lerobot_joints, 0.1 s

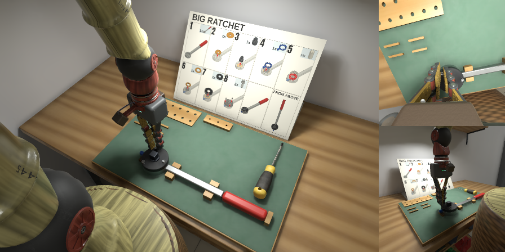R joints -15 -4 41 121 0 21 27, 363 88 65, 0 0 -100, -22 -98 0, 7. Torso joints 258. Camera 18 -244 654, 56 35 -75, 47 -88 -6
{"j1.pos": -14.7, "j2.pos": -3.8, "j3.pos": 41.4, "j4.pos": 121.4, "j5.pos": -0.1, "j6.pos": 21.0, "j7.pos": 27.3, "grip.pos": 5, "t1.pos": 258.3}

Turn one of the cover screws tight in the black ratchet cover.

{"j1.pos": -14.6, "j2.pos": -3.9, "j3.pos": 41.5, "j4.pos": 121.6, "j5.pos": -0.1, "j6.pos": 20.7, "j7.pos": 42.7, "grip.pos": 0, "t1.pos": 258.3}
